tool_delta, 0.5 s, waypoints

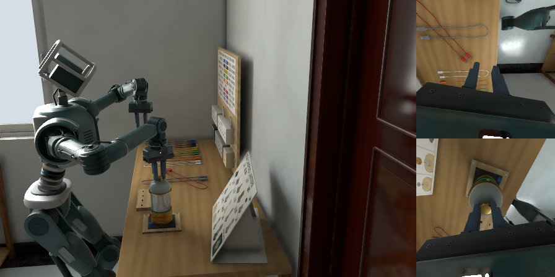R -196 601 1501, 0 100 0, -80 1 -60, 22. L -336 524 1988, 0 100 0, -99 0 14, 27. Base. Camera 805, 0 29 96, 100 1 0

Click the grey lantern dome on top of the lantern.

R502499502500500500490 L500499500500501500500 B499500500
